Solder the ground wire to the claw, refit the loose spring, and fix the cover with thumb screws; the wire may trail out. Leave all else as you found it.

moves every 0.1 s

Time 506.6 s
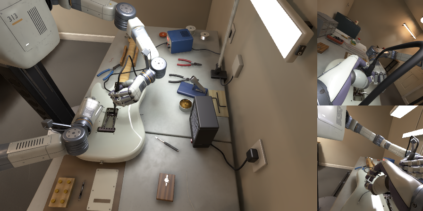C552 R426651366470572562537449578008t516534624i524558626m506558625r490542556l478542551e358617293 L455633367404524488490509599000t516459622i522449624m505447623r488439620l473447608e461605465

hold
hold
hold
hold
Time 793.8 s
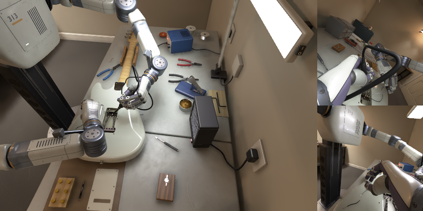C552 R425648358450572547509450586008t515534624i524557626m506557626r490543555l478542551e372617298 L463637363408523468468502595000t514451621i521450624m504451623r487441619l472453608e464596467

hold
Ll501501500
hold
Ll501500500
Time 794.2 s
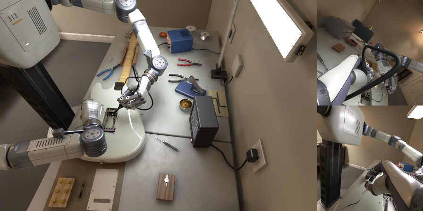C552 R425648358450572547509450586008t515534624i524557626m506557626r490543555l478542551e372617298 L463637363408523468468502595000t514451621i521450624m504451623r487441619l471453608e464596467

Lr502508497
hold
hold
hold
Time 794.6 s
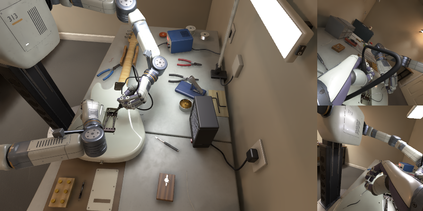C552 R425648358450572547509450586008t515534624i524557626m506557626r490543555l478542551e372617298 L463637363408524468468502595000t514451621i521450624m504451623r488440620l472453608e464596467

hold
hold
hold
hold
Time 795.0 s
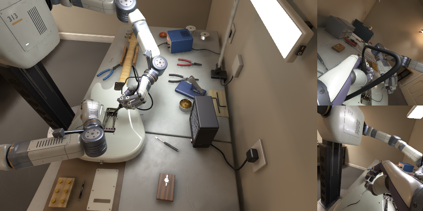C552 R425648358450572547509450586008t515534624i524557626m506557626r490543555l478542551e372617298 L463637363408523468468502595000t514451621i521450624m504451623r488440620l472453608e464596467

Rt503512496i499494498
hold
Ll502500499
hold
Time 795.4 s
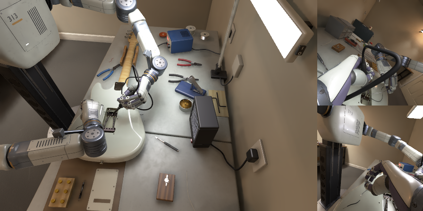C552 R425648358450572547509450586008t516534624i525557626m506557626r490543555l478542551e372617298 L463637363408523468468502595000t514451621i521450624m504451623r488440620l472453608e464596467

Ll502501499
hold
hold
hold
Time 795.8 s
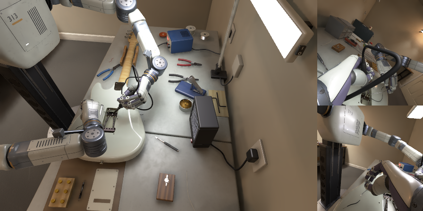C552 R425648358450572547509450586008t516534624i525557626m506557626r490543555l478542551e372617298 L463637363408523468468502595000t514451621i521450624m504451623r488441620l472453608e464596467

hold
hold
Rt501511497
hold
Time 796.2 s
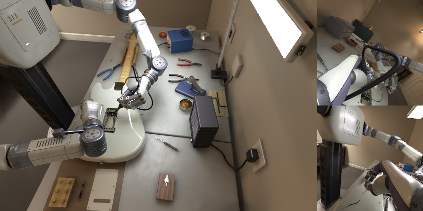C552 R425648358450572547509450586008t516534624i525557626m506557626r490543555l478542551e372617298 L463637363408523468468502595000t514451621i521450624m504451623r488441620l472453608e464596467

hold
Lr500508497
hold
hold
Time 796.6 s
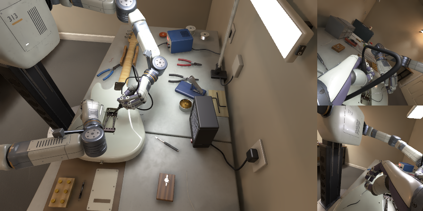C552 R425648358450572547509450586009t516534624i525557626m506557626r490543555l478542551e372617298 L463637363408523468468502595000t514451621i521450624m504451623r487441620l472453608e464596467

hold
Ll501501500
hold
hold
